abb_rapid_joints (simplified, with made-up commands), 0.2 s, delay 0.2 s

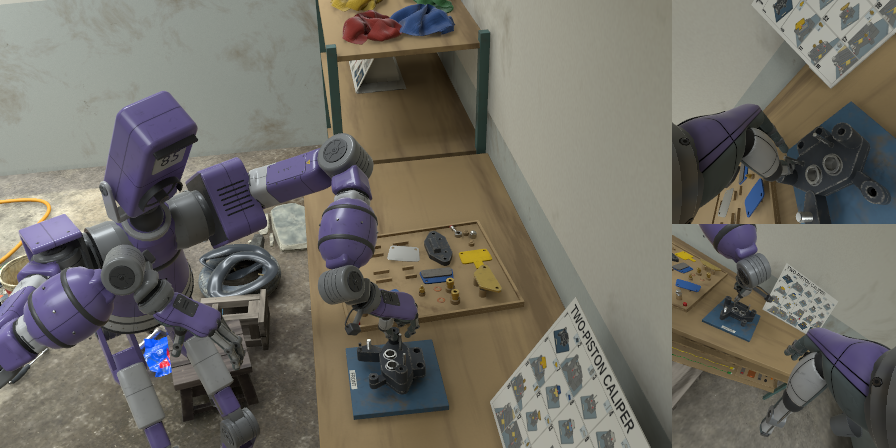R joints 129 42 -65 111 -89 82 -156, 481 -54 1089, 0 1 -100, 67 74 1, 96, tips 15 -12 123, 21 106 124, 4 106 125, -13 107 122. L joints -22 137 40 104 78 -92 113, 514 352 925, -20 18 -96, -43 -90 -8, 5, tips 15 -33 124, 15 -62 125, 7 -44 72, -10 -41 65. Torso joints 345. Base. Camera 1479 -371 2014, -71 43 -55, 56 83 -7
T_ROB_R: MoveAbsJ [129.3,42.1,-64.7,111.3,-88.6,81.6,-155.7], v10, fine, tool0;
T_ROB_R: g_MoveTo 96.0;
T_ROB_R: Set_thumb [15.0,-12.0,123.1];
T_ROB_R: Set_index [21.1,105.6,124.2];
T_ROB_R: Set_middle [4.0,106.3,125.3];
T_ROB_R: Set_ring [-12.5,106.7,121.6];
T_ROB_L: MoveAbsJ [-21.8,137.2,39.6,104.1,77.7,-91.7,112.5], v10, fine, tool0;
T_ROB_L: g_MoveTo 5.3;
T_ROB_L: Set_thumb [15.1,-32.5,123.8];
T_ROB_L: Set_index [15.4,-61.6,125.3];
T_ROB_L: Set_middle [6.6,-43.9,72.2];
T_ROB_L: Set_ring [-10.1,-40.6,65.4];
Set_torso [344.8];
Set_base [0.0,0.0,0.0];

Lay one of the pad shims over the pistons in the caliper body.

T_ROB_L: g_MoveTo 43.1;
T_ROB_L: Set_thumb [15.0,-0.9,125.8];
T_ROB_L: Set_index [14.7,-95.4,126.4];
T_ROB_L: Set_middle [6.6,-43.9,73.3];
T_ROB_L: Set_ring [-10.0,-40.4,65.3];
Set_base [0.0,-0.1,0.0];
